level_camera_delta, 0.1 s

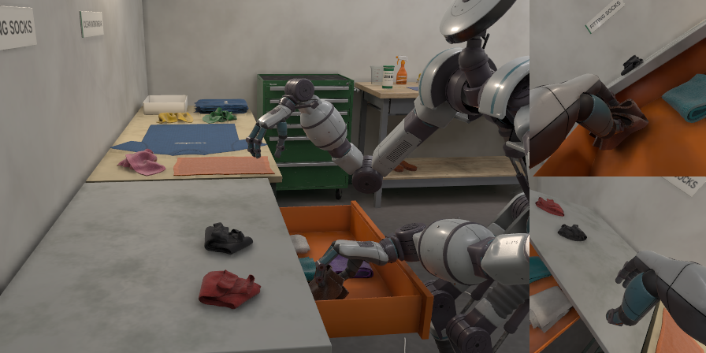R 13 440 1673, -12 99 -7, -83 -14 -53, 65, tips 21 15 153, 30 101 154, 6 101 155. L 166 657 1168, -58 81 -8, 80 59 10, 8, tips 22 -44 153, 30 -72 155, 6 -73 154. Base. Camera 1394, 0 30 95, 100 -1 0

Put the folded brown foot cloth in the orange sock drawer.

R500500500500500500499t500500500i500499500m500499500 L511507502501500494492t500490497i500506498m500502499 B500500500
